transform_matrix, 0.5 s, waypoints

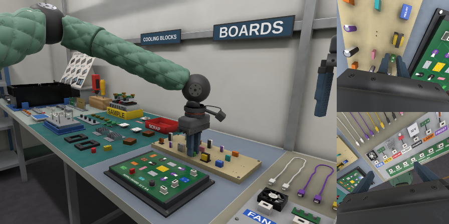R 740 8 231, 0 0 -100, 0 -100 0, 110. L 724 411 21, 0 0 -100, -96 -29 0, 21. Camera 332 -116 308, 48 85 -23, 87 -49 1
right matrix: 1.000 0.000 -0.003 0.740 0.000 -1.000 -0.002 0.008 -0.003 0.002 -1.000 0.231; gripper: 0.110
left matrix: 0.290 -0.957 0.000 0.724 -0.957 -0.290 0.002 0.411 -0.002 0.000 -1.000 0.021; gripper: 0.021

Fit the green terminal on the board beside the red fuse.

right matrix: 1.000 0.000 -0.003 0.740 0.000 -1.000 -0.003 0.008 -0.003 0.003 -1.000 0.231
left matrix: 0.291 -0.957 -0.001 0.724 -0.957 -0.291 0.001 0.410 -0.001 0.000 -1.000 0.020; gripper: 0.000
